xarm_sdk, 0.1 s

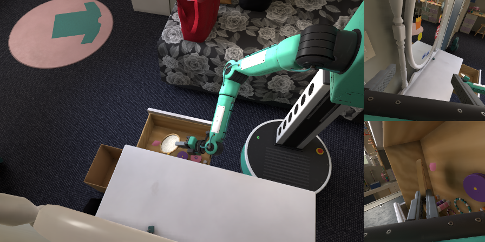R 274 -679 691, -5 -89 -46, 9 46 -89, 8. L 521 -1 1347, 41 -81 -41, -90 -43 -6, 110. Camera 717 -491 1828, -45 -16 -88, -27 96 -4
right.set_servo_cartesian([274.4, -679.4, 691.3, -117.5, 3.1, 175.0])
right.set_gripper_position(60)
left.set_servo_cartesian([520.8, -1.4, 1347.2, -172.2, -65.7, -71.6])
left.set_gripper_position(850)

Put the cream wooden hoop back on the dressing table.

right.set_servo_cartesian([274.4, -674.4, 713.0, -111.5, 2.8, 175.3])
right.set_gripper_position(0)
left.set_servo_cartesian([520.6, -1.3, 1347.2, -172.1, -65.8, -71.7])
